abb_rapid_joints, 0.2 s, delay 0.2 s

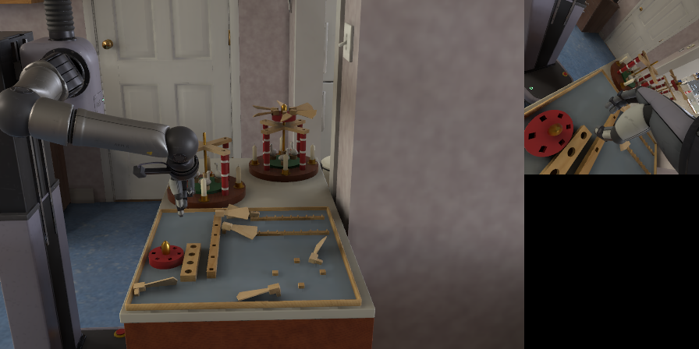R joints 118 90 47 101 -54 -74 -93, 362 -316 115, 1 0 -100, -7 100 0, 33, tips 13 17 104, 20 62 105, 5 62 105, -8 34 56. Torso joints 811. Base. Camera 503 -1403 598, 3 94 -35, 100 -4 -1
MoveAbsJ [117.9,90.0,47.3,101.1,-54.5,-73.9,-93.5], vmax, fine, tool0;
g_MoveTo 33.0;
Set_thumb [12.7,16.5,104.1];
Set_index [19.6,62.1,105.2];
Set_middle [5.4,62.1,104.9];
Set_ring [-8.3,33.6,55.8];
Set_torso [811.1];
Set_base [0.0,0.0,0.0];

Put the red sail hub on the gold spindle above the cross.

MoveAbsJ [116.6,96.2,44.8,97.4,-57.5,-76.4,-102.4], vmax, fine, tool0;
g_MoveTo 33.6;
Set_thumb [12.7,16.2,104.2];
Set_index [19.5,62.9,105.2];
Set_ring [-8.3,33.8,55.1];
